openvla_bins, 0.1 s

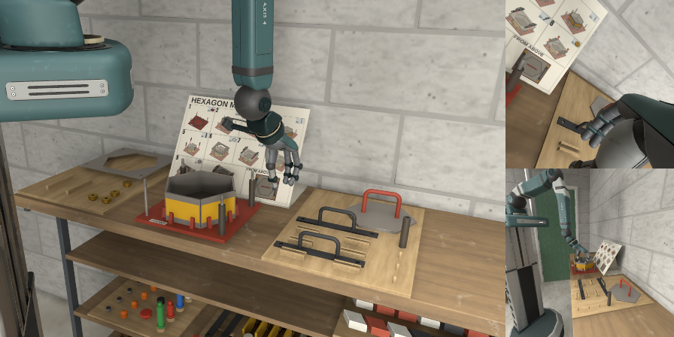R 69 31 1039, 0 95 32, 70 -23 68, 29, tips 15 24 125, 21 69 126, 4 69 125. Base. Camera 553, 3 -94 -35

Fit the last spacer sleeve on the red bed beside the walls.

147 129 126 127 134 130 78 128 128 128 128 128 128 128 128 128 128 128 128
